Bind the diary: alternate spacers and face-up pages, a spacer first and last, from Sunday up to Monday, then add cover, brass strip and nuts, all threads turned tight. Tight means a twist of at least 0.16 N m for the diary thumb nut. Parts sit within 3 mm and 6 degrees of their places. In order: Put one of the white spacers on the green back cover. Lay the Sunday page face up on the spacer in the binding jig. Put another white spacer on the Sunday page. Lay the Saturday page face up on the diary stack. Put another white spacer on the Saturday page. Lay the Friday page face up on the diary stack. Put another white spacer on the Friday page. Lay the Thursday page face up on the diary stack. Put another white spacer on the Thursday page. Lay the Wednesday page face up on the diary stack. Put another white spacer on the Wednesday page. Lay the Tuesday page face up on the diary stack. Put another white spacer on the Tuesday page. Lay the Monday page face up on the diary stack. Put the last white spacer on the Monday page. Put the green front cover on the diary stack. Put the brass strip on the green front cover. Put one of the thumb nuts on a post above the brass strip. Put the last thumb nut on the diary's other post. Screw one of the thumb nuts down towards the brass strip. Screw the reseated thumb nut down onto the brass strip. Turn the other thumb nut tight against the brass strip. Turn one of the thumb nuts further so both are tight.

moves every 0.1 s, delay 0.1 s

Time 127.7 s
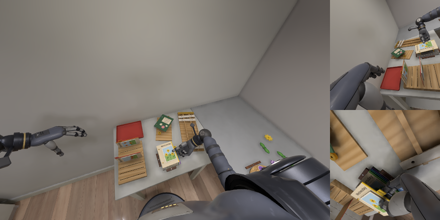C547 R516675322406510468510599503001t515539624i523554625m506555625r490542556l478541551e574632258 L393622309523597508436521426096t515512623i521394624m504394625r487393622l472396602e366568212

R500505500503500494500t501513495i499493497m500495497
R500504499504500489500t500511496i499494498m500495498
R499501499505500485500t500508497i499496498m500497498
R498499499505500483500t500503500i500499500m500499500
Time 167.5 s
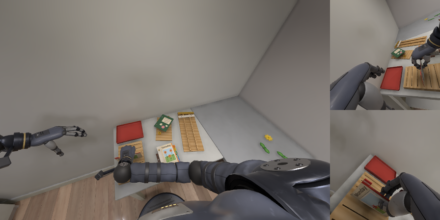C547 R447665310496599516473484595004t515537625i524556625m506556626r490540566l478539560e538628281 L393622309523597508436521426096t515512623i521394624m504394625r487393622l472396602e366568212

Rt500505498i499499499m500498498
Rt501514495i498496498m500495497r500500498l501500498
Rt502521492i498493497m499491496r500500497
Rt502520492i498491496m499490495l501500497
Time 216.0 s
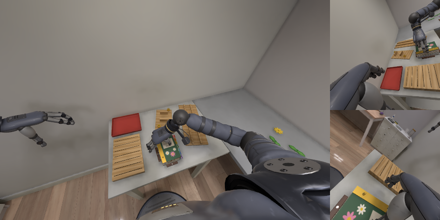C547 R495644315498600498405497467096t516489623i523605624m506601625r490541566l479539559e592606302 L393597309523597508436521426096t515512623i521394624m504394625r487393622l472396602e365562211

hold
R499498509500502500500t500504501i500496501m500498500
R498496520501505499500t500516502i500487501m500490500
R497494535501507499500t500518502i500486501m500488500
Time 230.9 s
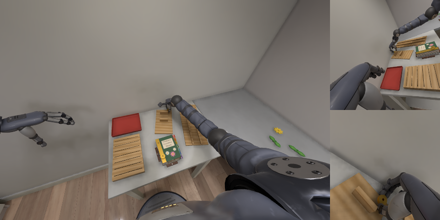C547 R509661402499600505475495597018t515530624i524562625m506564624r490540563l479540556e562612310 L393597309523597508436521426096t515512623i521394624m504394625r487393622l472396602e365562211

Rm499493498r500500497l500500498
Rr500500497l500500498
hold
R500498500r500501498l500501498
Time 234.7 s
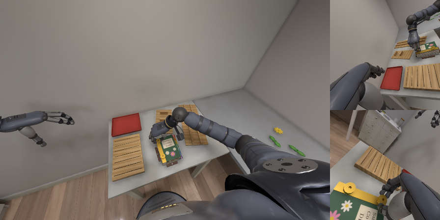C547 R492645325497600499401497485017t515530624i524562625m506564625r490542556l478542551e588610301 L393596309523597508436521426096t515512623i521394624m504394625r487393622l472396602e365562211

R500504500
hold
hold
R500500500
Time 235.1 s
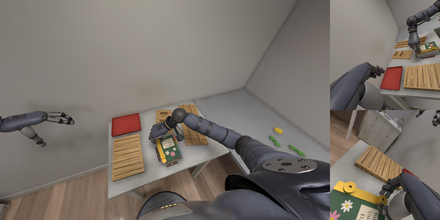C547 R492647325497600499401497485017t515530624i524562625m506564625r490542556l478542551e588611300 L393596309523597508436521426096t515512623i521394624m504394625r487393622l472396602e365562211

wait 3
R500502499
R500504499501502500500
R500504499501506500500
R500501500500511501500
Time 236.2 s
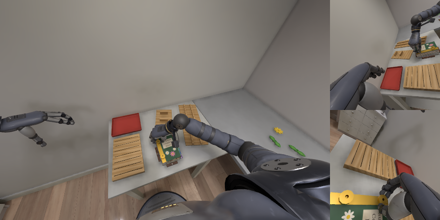C547 R492648325496600501401496516017t514530624i524562625m506563625r490542556l478542551e590613295 L393596309523597508436521426096t515512623i521394624m504394625r487393622l472396602e365562211

R500501500500527500500
R500501500500526500500
R500500500500520499500
R500501500500514499500t501511497i499495499m500494498
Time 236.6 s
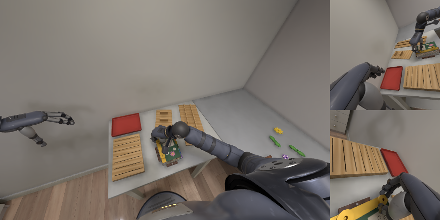C547 R492648325496600502415496552017t514530624i524562625m506564625r490542556l478542551e588620286 L393596309523597508436521426096t515512623i521394624m504394625r487393622l472396602e365562211

R500501500500507500500t500504499i500498499m500498499
Rt500499500i500501500m500501500
Rt500498500i500502500m500502500
Rt500497500i500503500m500503500
Rt500496500i500504500m500504500
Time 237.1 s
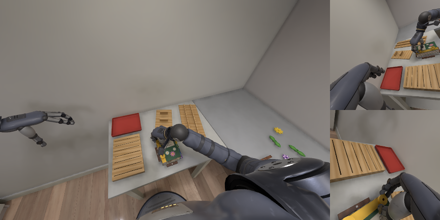C547 R492648325497600502420496559021t514529624i524564625m506565625r490542556l478542551e585622283 L393596309523597508436521426096t515512623i521394624m504394625r487393622l472396602e365562211

Rt501495500i500507500m500505500r500500503l501498502
Rr500499504l501497503
Rm501502500r500500505l500498505
Rr500500504
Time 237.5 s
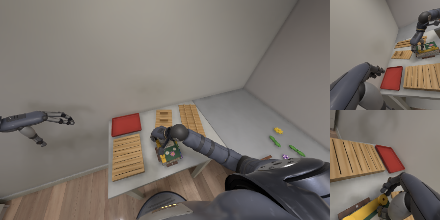C547 R492648325497600502419496559032t514523624i524570625m506570625r490542559l479540553e586622283 L393596309523597508436521426096t515512623i521394624m504394625r487393622l472396602e365562211

Rr500500503l500500503
Rr500500502
Rr500500502l501500502
hold
Rl500500502
Rr500499501l500500501
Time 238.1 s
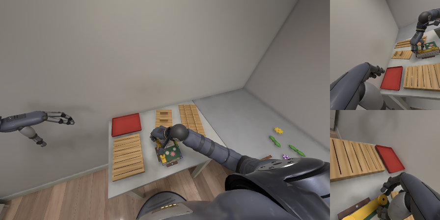C547 R492648325497600502419496559033t515523624i524571625m507571625r490542564l479539559e585622283 L393596309523597508436521426096t515512623i521394624m504394625r487393622l472396602e365562211

Lt517491502i501493497m500497500
Rr500499501 Lt548461497i502480490m500484497r499493498l499498499
Lt558432479i504471482m500471491r498479491l496494496
Lt535414459i505470476m500463482r497474486l492488490
Lt497424456m500472481r496474481l491486488
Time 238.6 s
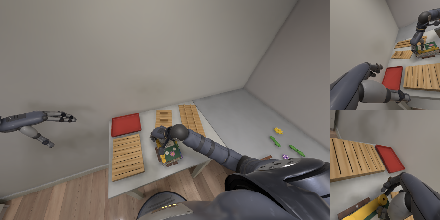C547 R492648325497600502419496559033t515523624i524571625m507571625r490541566l479539559e586622283 L393596309523597508436521426085t564475619i523376615m504376622r486383619l470393601e365562211

Lt481453471l492487487
Lt485479487i500497496r499494495l496495495
Lt491494498i501502502m501507507r500501502l498498497
Lt493506510i502508508m501547524r501523515l501509507
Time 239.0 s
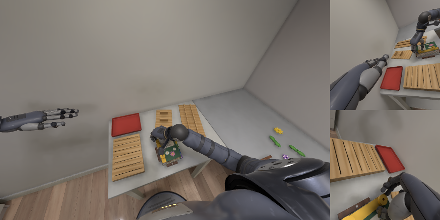C547 R492648325497600502419496559033t515523624i524571625m507571625r490540566l479539559e585622283 L393596309523597508436521426031t562400575i526360601m504348603r483358601l461379588e365562211

Lt488514516i503517513m501596505r504577514l506545517
Lt480519516i502523514m501597456r507598474l515577495
Lt481515509i501516509m501555438r506570442l515568460
Lt486506501i500508504r503524448l518531454
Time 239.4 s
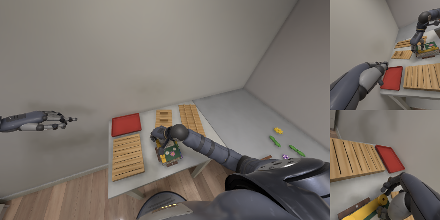C547 R492648325497600502419496559033t515523624i524571625m507571625r490540566l479539559e585622283 L393596309523597508436521426000t547412591i529379617m505448607r487439612l460433604e365562211

Lt493502499i500505502m500500487l504504472
Lt498503502m500500496r500499494l499499491
R500499500 L501501500t500504502i500502500r500499497l500499496
R500492500 L507504501500501501500
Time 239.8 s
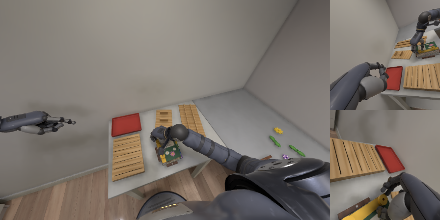C547 R492648325497600502419496559033t515523624i524571625m507571625r490540566l479539559e585622283 L393596309523597508436521426000t533419593i529390622m506460565r490463560l478463556e365562211

R502484499500501500500t500503500i500496500m500496500 L516509502500504502500
R512480497500503499500i500495500m500495500 L527516504500506503500
R524482495499504499500t500503500i500495500m500495500 L536522505500508504500
R536494493498506499500t500503500i500495500m500495500 L543526505499510505500
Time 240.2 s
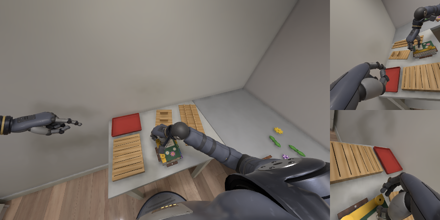C547 R494643325497600503421496561028t515525624i524568625m507568625r490540566l479539559e586621284 L399600310521598507432519429000t533422595i529390621m506460564r490462558l478463555e365564213

R542507492499507498500i500495500m500495500 L546526506499510505500
R536515492499506498500t500503500i500495500m500495500 L546527506500510505500
R525518494499504499500t500503500i500495500m500495500 L545527506500511505500
R512517497t500503500i500495500m500495500 L544527506500511505500e508516530
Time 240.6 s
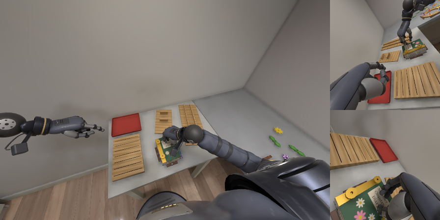C547 R509644321500600501426499568019t515528624i524562625m507562625r490540566l479539559e600616277 L418612312514599503421513440000t533422595i529390621m506460564r490462558l478463555e366571223

R504515499500501500500t500503500i500495500m500495500 L544527506500510505500
R500512500t500504500i499495500m500495500 L545527506500510505500
R500509500t500504500i499494500m500495500 L546528505500510505500
R501505500t500504500i500495500m500495500 L545528506500510505500
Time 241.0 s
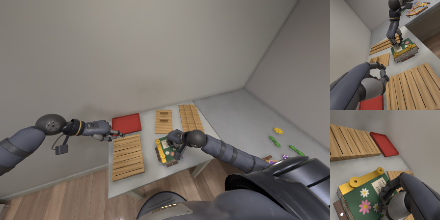C547 R512650321499600501428499569009t515532624i524555625m507555625r490540566l479539559e604615272 L437624315507600501412507453000t533422595i529390621m506460564r490462558l478463555e371579237

R501506500t500505500 L544528506500510504500
R501506500499500499500t500505500 L540528508500508503500
Rt500505500 L536527508500505502500
Rt500505500 L531525508500503501500
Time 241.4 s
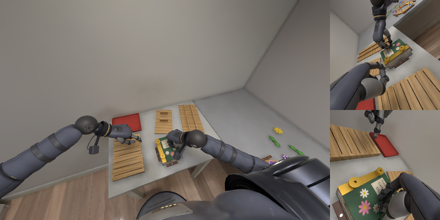C547 R512650321499600501428499569001t515535624i524551626m507550625r490540566l479539559e603615273 L455636318501600500406501466000t533422595i529390621m506460564r490462558l478463555e380588252

Rt500505500 L526523508e517512516
Rt500505500 L519520508
Rt501506498i499497499m500498499 L514515507
Rt501511496i498495498m499495497r500500498l500501498 L508509504
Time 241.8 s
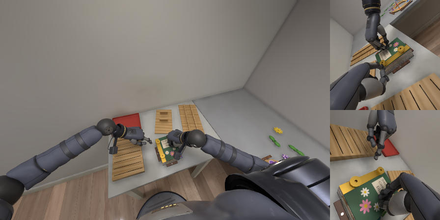C547 R512650321500600500428500569000t515539625i524551626m507550625r490540566l479539559e603615273 L466646321500600500405500468000t533422595i529390621m506460564r490462558l478463555e388594259

Rt502515495i498494498m499494497r500500497l501500497
Rt502515495i499495498r500500497l501501497
Rt502514495r500500497l501501498
Rr500500497l500500498
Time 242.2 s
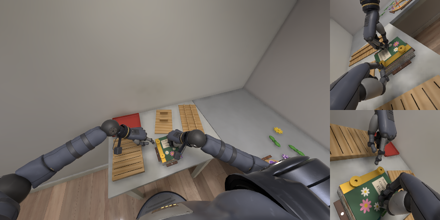C547 R512650321500600500428500569000t515541624i523548625m506548624r490540563l479539557e603615273 L469648322500600500405500468000t533422595i529390621m506460564r490462558l478463555e390595260

Ri498495498m500495497r500500497l500500498
Rr500500497l500500498 L499500502
Rr500501497l500501498
Ri499495498m499496498l500501498 L499501502
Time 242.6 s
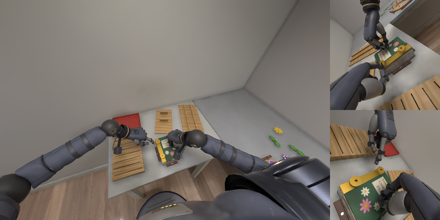C547 R512650321500600500428500569000t515541624i523549625m507548624r490540559l479540554e603615273 L468648322500600500405500468000t533422595i529390621m506460564r490462558l478463555e390595260

Rm498496498r500501498l500501498
Rt502513495i499496498
Rt502512495r499501499l500501499
hold
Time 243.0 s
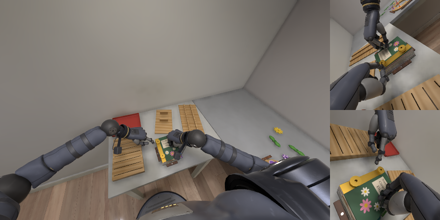C547 R512650321500600500428500569000t515542624i524549625m505548624r490542557l478541551e603615273 L468648322500600500405500468000t533422595i529390621m506460564r490462558l478463555e390595260

Rr500501499 L501503502
Rt502512495r500501499 L503507503
Ri498495498m501495497 L505507503
L506504503
L505501508
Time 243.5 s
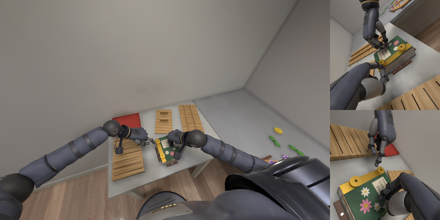C547 R512650321500600500428499569000t515542623i523548625m505548624r490543556l478542551e603615273 L470650322500600500405500468000t533422595i529390621m506460564r490462558l478463555e391596261

Rt502513496 L504500514
L507500516
R500505500 L512500514
L517500507
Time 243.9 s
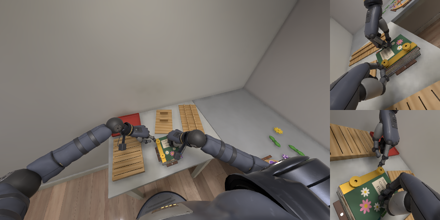C547 R512650321500600501428499569000t515542624i523549625m507548624r490543556l478542551e603615273 L472650327500600500405500468000t533422595i529393622m506460564r490462558l478463555e395596265

L518501499i500497499
L514501491
L509500485
L502500483i502499500
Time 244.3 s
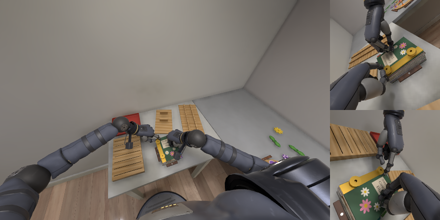C547 R512650321500600501428499569000t515542624i523549625m507548624r490543556l478542551e603615273 L478651327500600500405500468000t533422595i527389621m506460564r490462558l478463555e398598267

L494501484
L487501489i502502501
L483501495
L482501503
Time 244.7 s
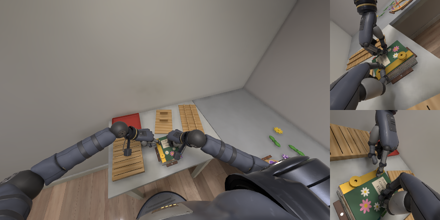C547 R512650321500600501428499569000t515542624i523549625m507549624r490543556l478542551e603615273 L477651320500600500405500468000t533422595i530387620m506460564r490462558l478463555e394598263

L484500510i498503501
L490500517i497503501
L497500521i497503501
L507500518i497500500
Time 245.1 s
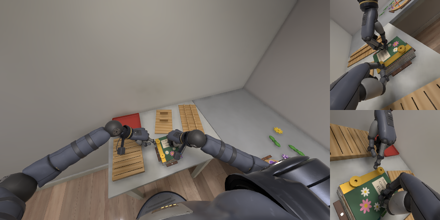C547 R512650321500600501428499569000t515542624i523549625m507549624r490543556l478542551e603615273 L471651323500600500405500469000t533422595i531391622m506460564r490462558l478463555e393597262

L513500514i498498500e511498514
R500505500 L516501506i499497499
L517501499i500497499
L514501492
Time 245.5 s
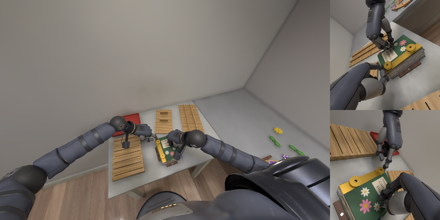C547 R512650321500600501428499569000t515542624i523549625m507549624r490543556l478542551e603615273 L475651328500600500405500468000t533422595i527392622m506460564r490462558l478463554e397596267

L510500485i502498499
L502500482
L494501483i503500500
L487501488i502502501
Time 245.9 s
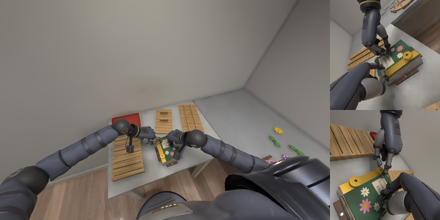C547 R512650321500600500428499569000t515542624i523549625m507549624r490543556l478542551e603615273 L479651323500600500405500468000t533422595i528388620m506460564r490462558l478463554e397598266

L483501495i501503501
L482501504i500503501
L485500511i499503501
L490500516i498502501
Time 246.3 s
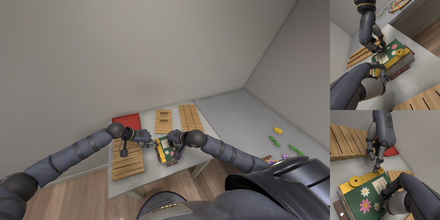C547 R512650321500600501428499569000t515542624i523549625m507549624r490543556l478542551e603615273 L474651320500600500405500468000t533422595i531389621m506460564r490462558l478463554e392597262

L497500520i497501501
L506500518i497499500
L513500514i497498499
L517501506
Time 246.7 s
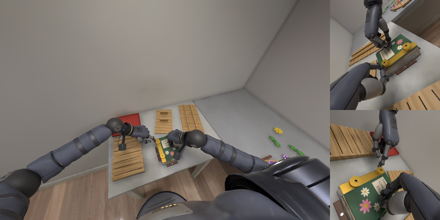C547 R512650321500600501428499569000t515542624i523549625m507549624r490543556l478542551e603615273 L472651327500600500405500468000t533422595i529394623m506460564r490462558l478463555e395596264

L518501499i499496499
L514501492i501497499
L510501486i502497499
L502501483i502498499
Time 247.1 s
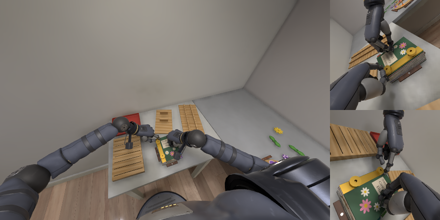C547 R512650321500600500428499569000t515542624i523549625m507549624r490543556l478542551e603615273 L478651327500600500405500468000t533422595i526390622m506460564r490462558l478463554e398597267

L494501483i503500500
L487501488
L483500495i501503501
L482500503i500504502
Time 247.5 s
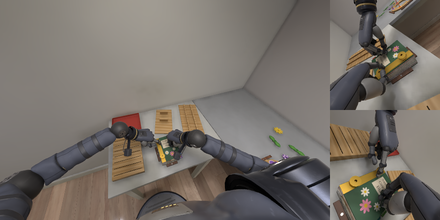C547 R512650321500600501428499569000t515543624i523549625m507549624r490543556l478542551e603615273 L477651320500600500405500468000t533422595i530386620m506460564r490462558l478463554e394598263

L484500510i499505502e494493500
L489501511i498504502
hold
L500500503i498500500
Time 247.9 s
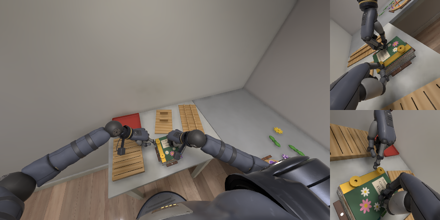C547 R512650321500600501428499569000t515542624i523549625m507549624r490543556l478542551e603615273 L471651322500600500405500468000t533422595i530392622m506460564r490462558l478463554e392596262

Li499499499
hold
hold
Li500499500
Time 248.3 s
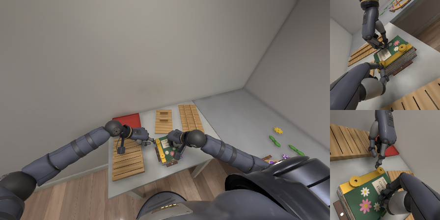C547 R512650321500600501428499569000t515542624i523549625m507549624r490543556l478542551e603615273 L471651323500600500405500468000t533422595i529391622m506460564r490462558l478463554e392596262

hold
L501501500
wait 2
Li501498499
L500500503
L501500510
L504500516
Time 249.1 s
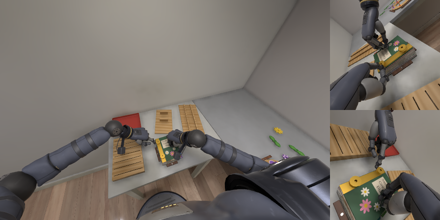C547 R512650321500600501428499569000t515542624i523549625m507549624r490543556l478542551e603615273 L471651323500600500405500468000t533422595i529392622m506460564r490462558l478463554e392596262

L510500516i500496499
L515501511
L518501504i499492498
L519502497i499487496
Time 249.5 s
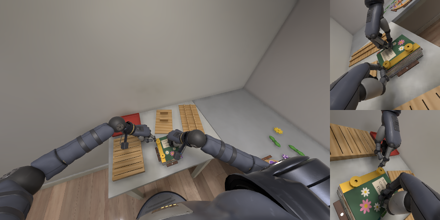C547 R513650321500600501428499569000t515542624i523549625m507549624r490543556l478542551e604615273 L474651328500600500405500469000t533422595i530403625m506460564r490462558l478463554e396596266

L517503490i500482495
L513503485i502477494
L508504481i504475493
L503503480i507473492
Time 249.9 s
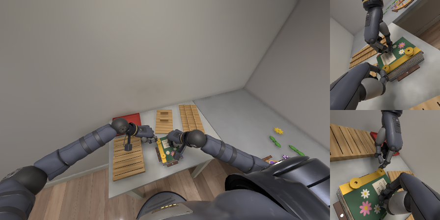C547 R513650321500600500428500569000t515542624i523549625m507549624r490543556l478542551e604615273 L478650325501600501406501467000t533422595i521410626m506460564r490462558l478463554e397597265

L497502483i509473491
L494501490i512475491
L492500503i510476489
L492499513i510480489
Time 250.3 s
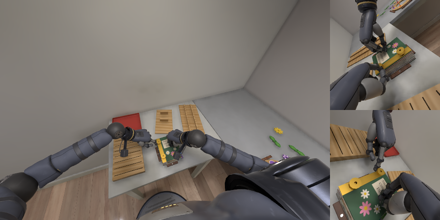C547 R512650321500600501428499569000t515543624i523550625m507549624r490543556l478542551e604615273 L474651320500600500406500467000t533422595i526393622m506460564r490462558l478463554e393597261

L497498518
L504497520i504487493
L511497518i501485492
L519498513i499484492
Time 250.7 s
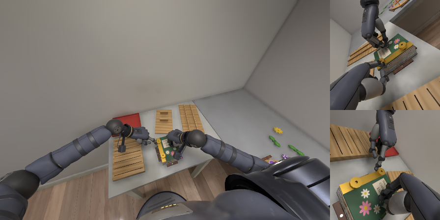C547 R513650321500600501428499569000t515543624i523550625m507549624r490543556l478542551e604615273 L471652325499600499405499469000t533422595i538388619m506460564r490462558l478463554e395596264

L524499505i497483492
L525500498i496480491
L523501491i497474489
L520501485i499470488e500501498
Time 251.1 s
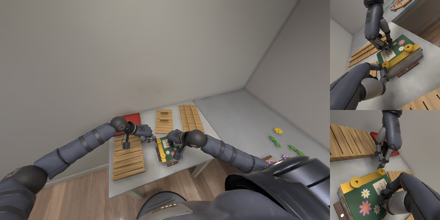C547 R513650321500600501428500569000t515542624i523549625m507549624r490543556l478542551e605615274 L476651328500600500405500469000t533422595i531405626m506460564r490462558l478463554e398597267

L514502482i501466486
L507502482i504465484
L500502486i506465484
L495501494i507468484
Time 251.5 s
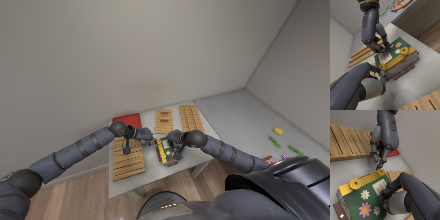C547 R513651321500600501428500569000t515543624i523549625m507548624r490543556l478542551e604615273 L476651322500600500406500467000t533422595i521402625m506460564r490462558l478463554e395597263

L493499506i506472484
L494498514i506476484
L498498519i506479485
L504497521
